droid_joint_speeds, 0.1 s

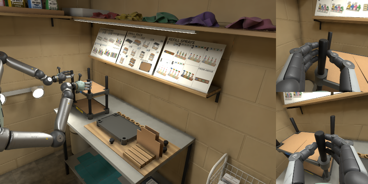R joints 61 -5 -37 91 -25 -59 143, 710 173 1103, 83 52 -18, 53 -85 -4, 18, tips 0 -20 144, 23 14 146, 0 15 146, -23 15 146. L joints -15 132 2 120 -15 -58 -125, 658 484 1103, 91 42 2, 42 -91 -1, 18, tips 0 20 145, 23 -16 146, 0 -16 147, -23 -16 147. Torso joints 550. Base. Camera 252 -1208 1619, 53 77 -37, 84 -55 6

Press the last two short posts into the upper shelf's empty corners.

[0.05, -0.07, 0.10, -0.03, -0.09, -0.06, -0.01, 0.98, 0.000, 0.000, 0.000, 0.000, 0.000, 0.000, 0.000, 0.000, 0.000, 0.000, 0.000, 0.000, 0.09, -0.01, 0.06, -0.02, -0.15, 0.08, 0.05, 0.97, 0.000, 0.000, 0.000, 0.000, 0.000, 0.000, 0.000, 0.000, 0.000, 0.000, 0.000, 0.000, 0.000, 0.000, 0.000, 0.00]
